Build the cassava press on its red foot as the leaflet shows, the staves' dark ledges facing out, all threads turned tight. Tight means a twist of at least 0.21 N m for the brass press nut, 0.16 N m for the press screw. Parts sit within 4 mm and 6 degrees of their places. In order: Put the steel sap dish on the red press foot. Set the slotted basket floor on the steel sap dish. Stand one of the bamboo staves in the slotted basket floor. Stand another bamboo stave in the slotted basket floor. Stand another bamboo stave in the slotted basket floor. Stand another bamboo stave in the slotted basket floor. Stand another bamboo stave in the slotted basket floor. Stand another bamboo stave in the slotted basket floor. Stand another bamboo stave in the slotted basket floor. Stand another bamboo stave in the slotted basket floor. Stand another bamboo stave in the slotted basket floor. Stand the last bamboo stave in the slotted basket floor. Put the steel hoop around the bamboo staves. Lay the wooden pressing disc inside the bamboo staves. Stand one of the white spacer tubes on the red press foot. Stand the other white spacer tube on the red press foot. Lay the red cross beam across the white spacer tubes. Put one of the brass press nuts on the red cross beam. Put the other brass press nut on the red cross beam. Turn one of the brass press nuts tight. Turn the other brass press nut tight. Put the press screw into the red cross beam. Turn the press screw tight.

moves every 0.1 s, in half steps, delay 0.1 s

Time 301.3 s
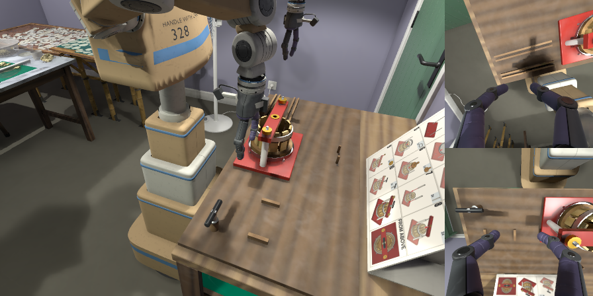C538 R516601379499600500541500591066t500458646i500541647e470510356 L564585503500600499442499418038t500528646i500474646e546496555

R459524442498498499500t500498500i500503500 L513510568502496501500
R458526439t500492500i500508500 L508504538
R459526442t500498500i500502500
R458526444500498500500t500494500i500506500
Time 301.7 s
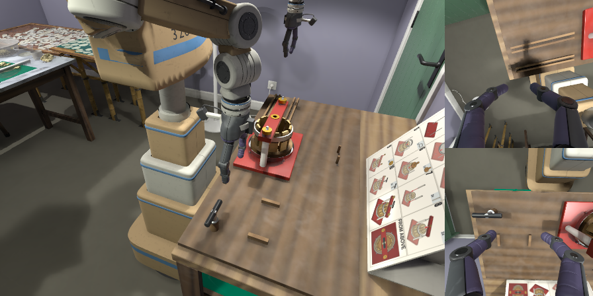C538 R506607365500600500540500592080t500452646i500548647e460514349 L568589522499600499445499416038t500528646i500474646e544499568

R462528445
R464532451i500504500
R468532457498498499500
R477532471e486530492
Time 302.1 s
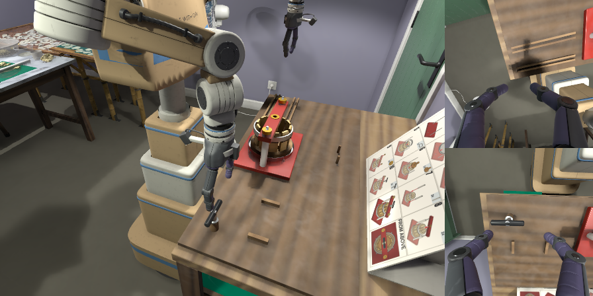C538 R499613354500600501539499592090t500446646i500553647e451519344 L569589522500600500445500416038t500528646i500474646e544499567

R489530489e496536494
R496520498e502526496
hold
hold
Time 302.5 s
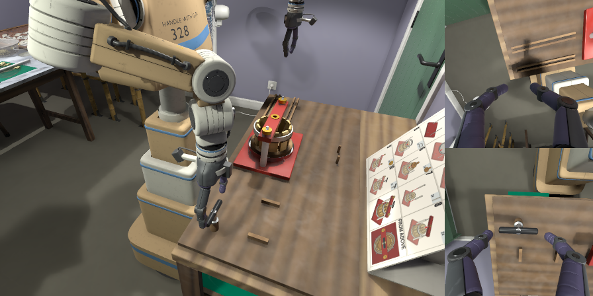C538 R495621348500600500539500592091t500446646i500554647e448525342 L569589522500600500445500416038t500528646i500474646e544499567

L497498503
hold
hold
hold
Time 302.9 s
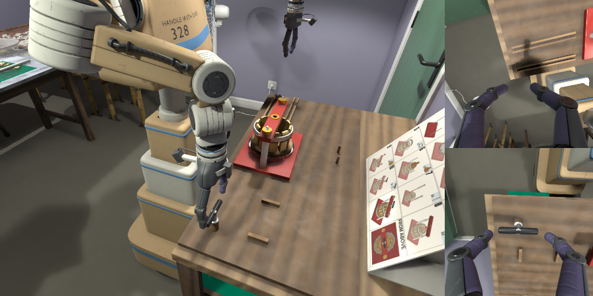C538 R495621348500600500539500592091t500446646i500554647e448525342 L568589522500600500445500416038t500528646i500474646e544499567

L500498500
hold
R499498502
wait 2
R497510501
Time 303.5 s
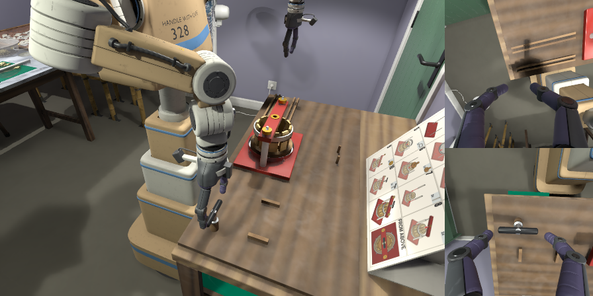C538 R496621348500600500539500592091t500446646i500554647e449526342 L569589522500600500445500416038t500528646i500474646e544499567

R496522500
R497520501
R497514501t500507500i500495500
Ri500489500
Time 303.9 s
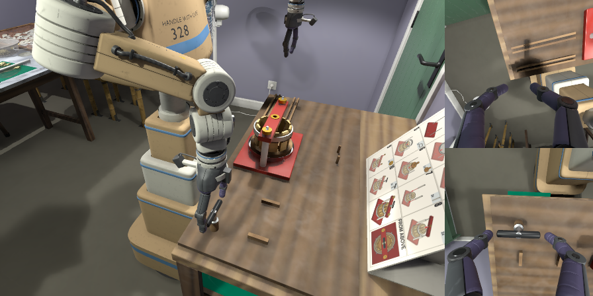C538 R495625348500600500538500592091t500446646i500554647e449527343 L569589522500600500445500416038t500528646i500474646e544499567

R497500503i500489500
Rt500507500i500495500
Rt500497500i500499500
Rt500505500i500487499
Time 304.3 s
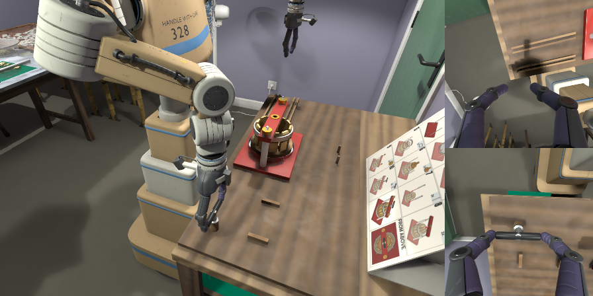C538 R495626348500600500538500592077t500452646i500546647e449528343 L569589522500600500445500416038t500528646i500474646e544499567

Rt500514499i500473496
Rt500522498i500465493
R497494501i500468494
R498480499t500526496i500465492
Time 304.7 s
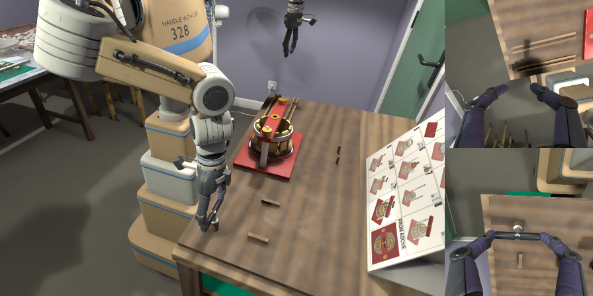C538 R495626348500600500538500592075t500452646i500543646e449528342 L569589522500600500445500416038t500528646i500474646e544499567

R499458502500498500500t500526496
R500426504500480500500i500464492
R503402508499456502500
R511392522499430502500e508442512
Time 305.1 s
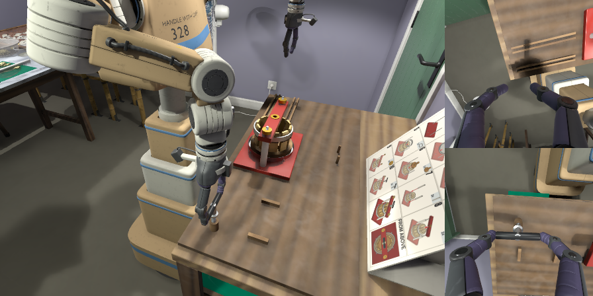C538 R495618348500600500533500594074t500453646i500543646e447524342 L569589522500600500445500416038t500528646i500474646e544499567

R521398539499412502500e521428522
R533416557499406502500e540432529
R543428574499402502500e556438538
R550448588499406502500
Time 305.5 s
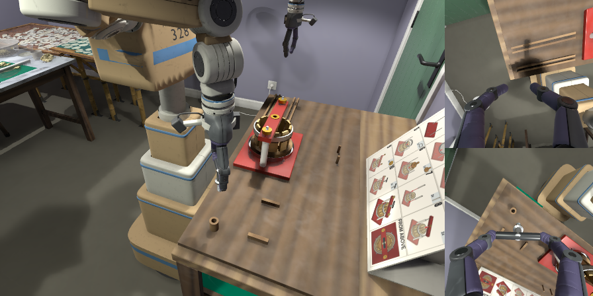C538 R500597356500600499473501596074t500453646i500543646e450511346 L569589522500600500445500416038t500528646i500474646e544499567

R555462598499410502500
R560470607502408501500
R559476604502412501500
R562476608502412501500e578472578
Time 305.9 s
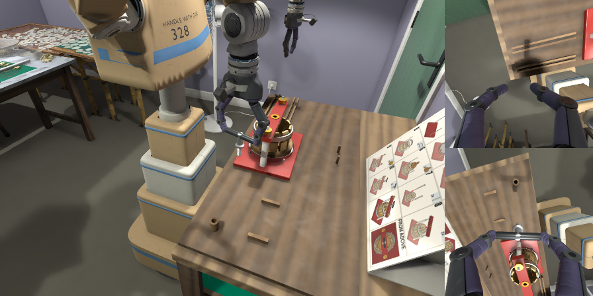C538 R512588377500600499417500555074t500453646i500543647e465502357 L569589522500600500445500416038t500528646i500474646e544499567

R561478605500414500500e573474586
R559478604500414500500e566480592
R559478604502414501500e559486598
R560484602502410501500e556496601
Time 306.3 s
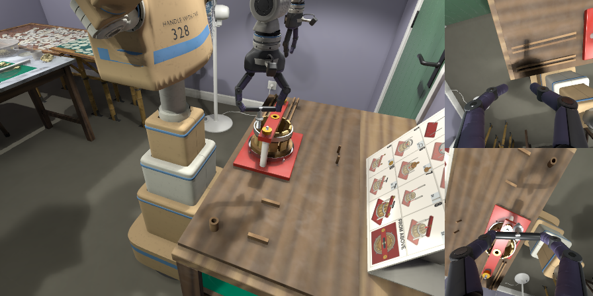C538 R526584400499600498400499491074t500453646i500543647e481496376 L569589522500600500445500416038t500528646i500474646e544499567

R557494599501408498500
R549514587501406498500
R536532565502414501500
R519540534502440501500
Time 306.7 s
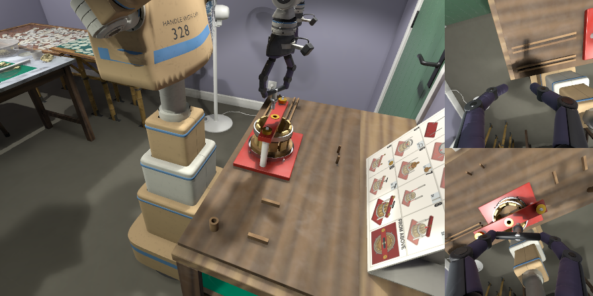C538 R539584422499600498430498429074t500453646i500543647e492496398 L569589523500600500445500416038t500528646i500474646e544499567

R503536508501470498500
R498520495
hold
R496498498501500498500
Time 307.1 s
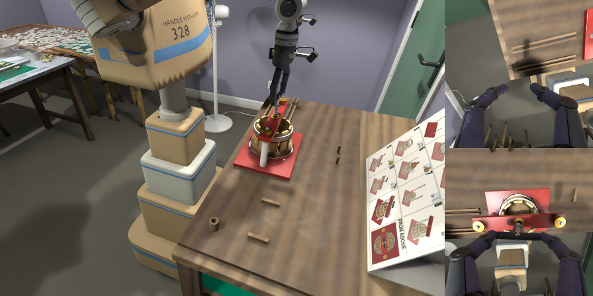C538 R542591427499600498454498411074t500453646i500543647e495500403 L569589522500600500445500416038t500528646i500474646e544499567

L497498501
hold
R495496496
R494496493501500498500
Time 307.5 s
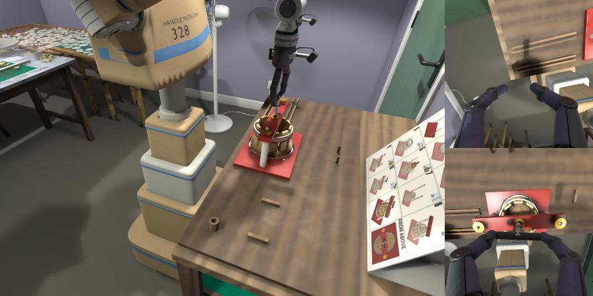C538 R542591427500600498454498411074t500453646i500543647e495500403 L569589523500600500445500416038t500528646i500474646e544499567

R495500496
R496506498
R496508498
R496508498
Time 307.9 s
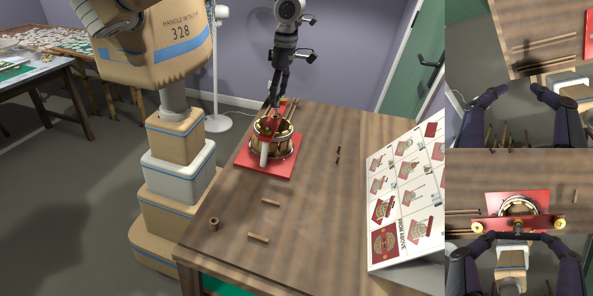C538 R542592426500600498454499411074t500453646i500543647e495500402 L569589522500600500445500416038t500528646i500474646e544499567

R496506498
R496506498
R496508498
R496508498
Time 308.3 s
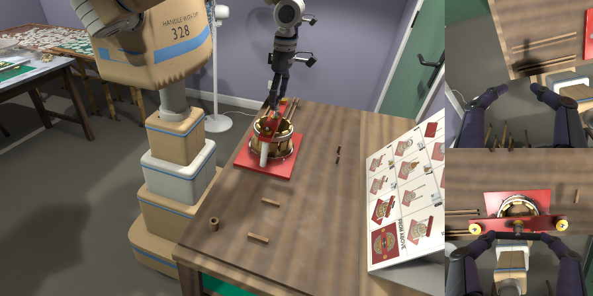C538 R542594426500600498454499411074t500453646i500543647e496501402 L569589523500600500445500416038t500528646i500474646e544499567

R496508498
R496506498
R496502500
hold
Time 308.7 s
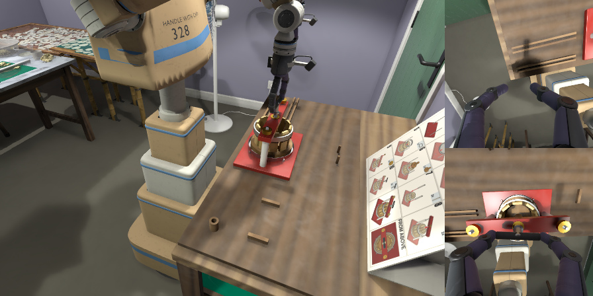C538 R542597426500600498454499411074t500454646i500544647e496503401 L569589522500600500445500416038t500528646i500474646e544499567

hold
Rt500512499i500480497
Rt500499500i500499500
Rt500498500i500502500
Rt500496500i500504500
R496498498t500493500i500507500
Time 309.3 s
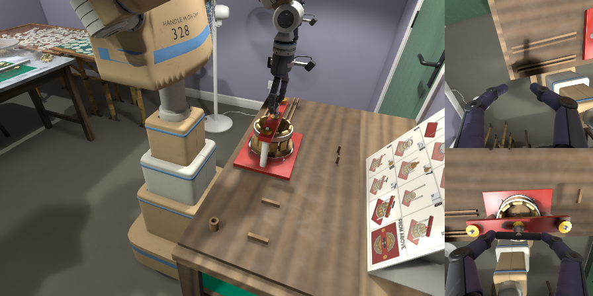C538 R542597426500600499454499411078t500452646i500547647e496503401 L569589523500600500445500416038t500528646i500474646e544499567

Ri500508500
Rt500497500i500505500
hold
hold
R496498498
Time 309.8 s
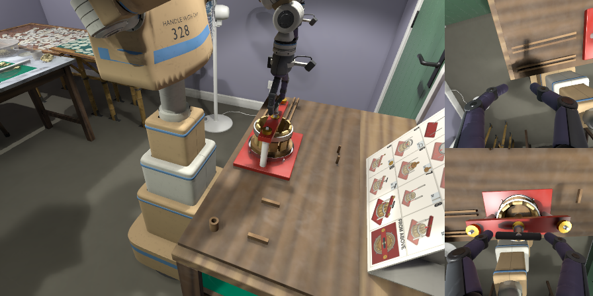C538 R542597426500600498454499411091t500446646i500553647e496503402 L569589522500600500445500416038t500528646i500474646e544499567

R506496492499500502500
R519492480497500503500
R523490464494502504500e511520522
R515492448492502503500e511524509
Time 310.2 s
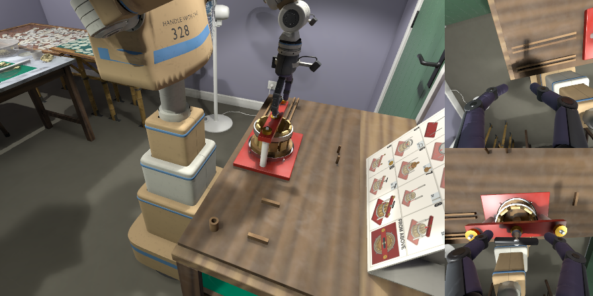C538 R545596423499600497454496411091t500446646i500553647e497504404 L569589523500600500445500416038t500528646i500474646e544499567

R497494438492500503500e503516486
R474496437
R455498447
R445498460
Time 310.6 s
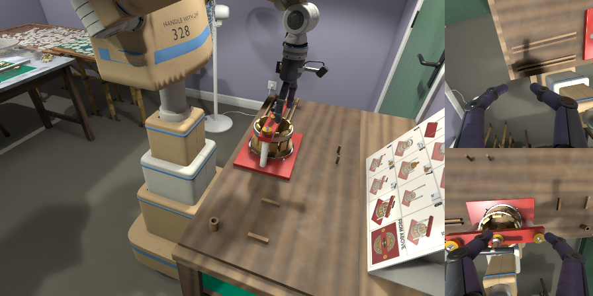C538 R543595410496600493454492412091t500446646i500553647e497506399 L569589522500600500445500416038t500528646i500474646e544499567

R439498479
R438498505
R445498529
R459498548
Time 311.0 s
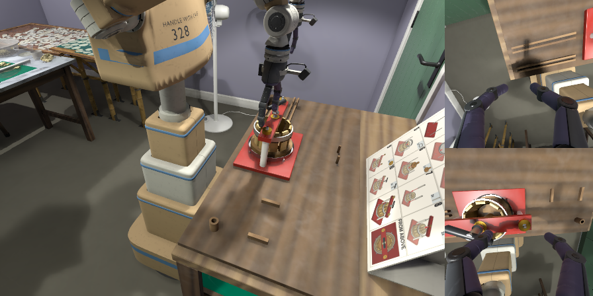C538 R531595408497600492453492412091t500446646i500553647e491502387 L569589522500600500445500416038t500528646i500474646e544499567

R483498558
R508500560
R532500548
R550498531t500498500
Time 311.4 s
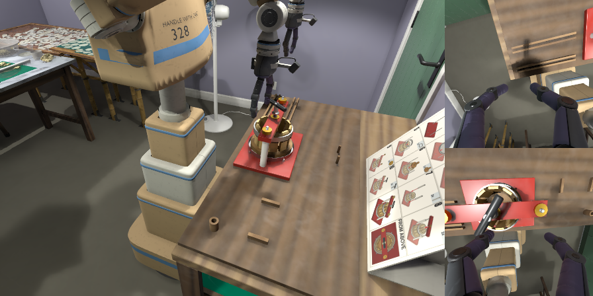C538 R530596420496600492454491412089t500448646i500553647e493502392 L569589522500600500445500416038t500528646i500474646e544499567

R556498506t500497500
R553498481
R541498458
R522500442
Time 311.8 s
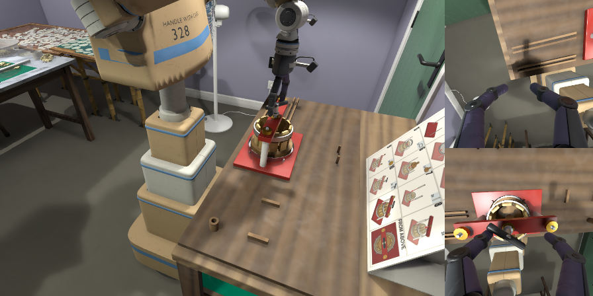C538 R542596420496600493454491412092t500445646i500553647e497505402 L569589523500600500445500416038t500528646i500474646e544499567

R497500438
R472498443
R452498459t500502500
R439498481t500503500
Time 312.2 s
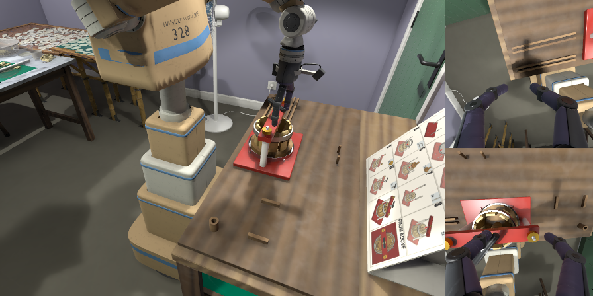C538 R540596408496600493454492412093t500444646i500553647e495505395 L569589522500600500445500416038t500528646i500474646e544499567

R437498506
R444498531t500503500
R463500548
R485500559t500501500
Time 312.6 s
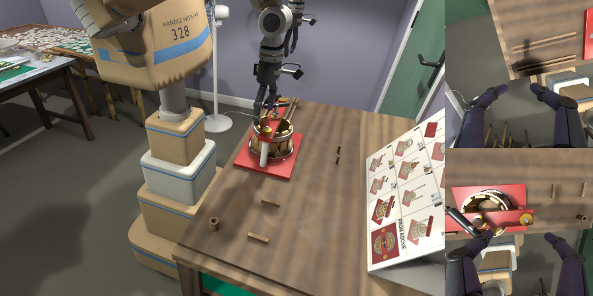C538 R529596411497600492453492412089t500447646i500553647e491502386 L569589522500600500445500416038t500528646i500474646e544499567

R509498558
R532498548
R548498531t500497500
R558498507
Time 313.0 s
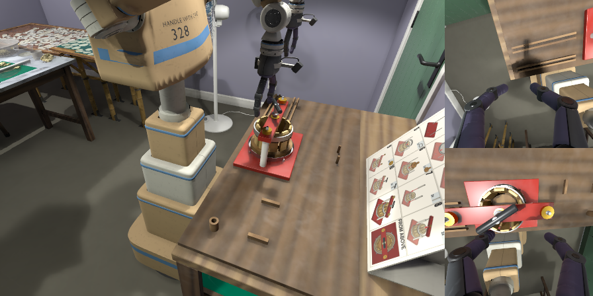C538 R533596422496600492454491412087t500450646i500553647e495503395 L569589523500600500445500416038t500528646i500474646e544499567

R554498479t500496500
R542500457
R519500443t500498500
R495498438
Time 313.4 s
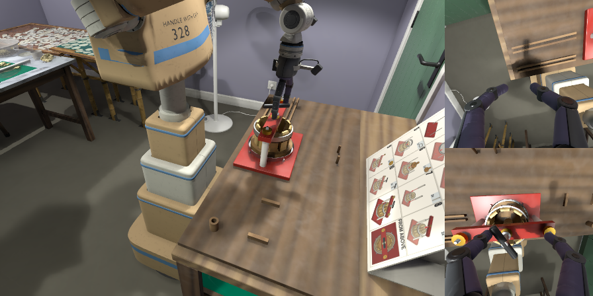C538 R544597417496600493454492412092t500445646i500553647e498507402 L569589523500600500445500416038t500528646i500474646e544499567

R472498443t500501500
R450498460t500502500
R438498483t500503500e476480453
R437498506t500504501
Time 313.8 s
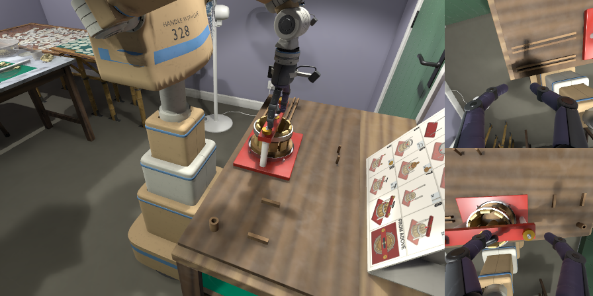C538 R537597407497600493454492412093t500444646i500553647e494505391 L569589522500600500445500416038t500528646i500474646e544499567

R445500529
R462500549
R486498559t500501500
R511498558
